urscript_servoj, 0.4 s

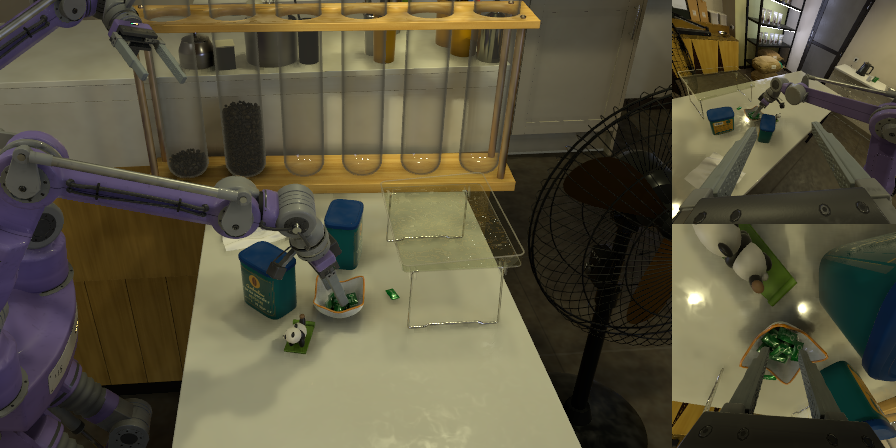R joints -3 23 99 13 64 -27, 594 -93 947, 29 23 -93, -45 89 8, 42. L joints 43 -30 62 69 95 104, 283 144 1306, 52 -74 -43, -66 -66 35, 80. Torso joints 274. Camera 522 -1129 1779, 6 84 -55, 100 -8 -1
servoj([-0.0532, 0.4067, 1.7314, 0.2298, 1.1181, -0.4686]) # right
rq_move(121) # right
servoj([0.7550, -0.5154, 1.0750, 1.2122, 1.6613, 1.8080]) # left
rq_move(0) # left
set_torso([0.274])

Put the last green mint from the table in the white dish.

servoj([-0.0697, 0.3992, 1.6818, 0.2123, 1.0394, -0.4196]) # right
rq_move(111) # right
servoj([0.7553, -0.5146, 1.0757, 1.2122, 1.6617, 1.8082]) # left
